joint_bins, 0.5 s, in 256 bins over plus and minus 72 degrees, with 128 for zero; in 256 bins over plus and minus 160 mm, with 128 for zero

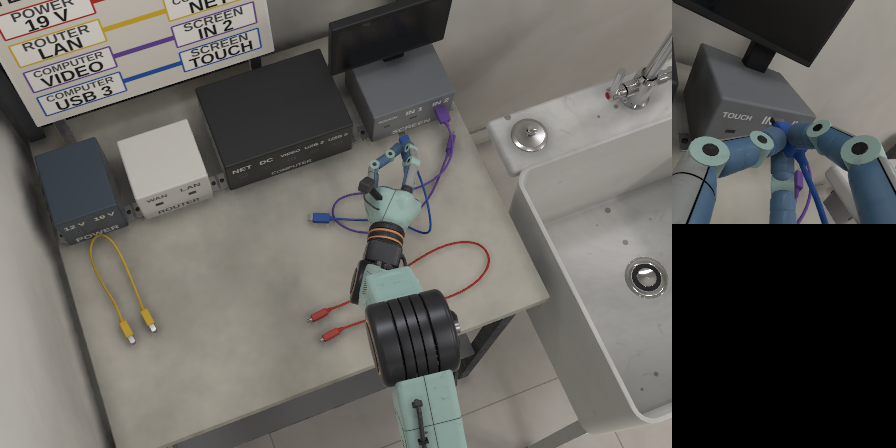R joints 15 36 112 27 -67 82, 596 -286 118, 77 -64 -4, -64 -77 2, 5, tips 0 -7 145, 11 6 147, -10 5 147. Torso joints 182. Base. Camera 83 145 1454, 31 -18 -93, -48 -88 1

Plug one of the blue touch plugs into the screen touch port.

126 147 109 130 128 127 0 128 127 128 128 128 128 128 128 128 128 128 128 128
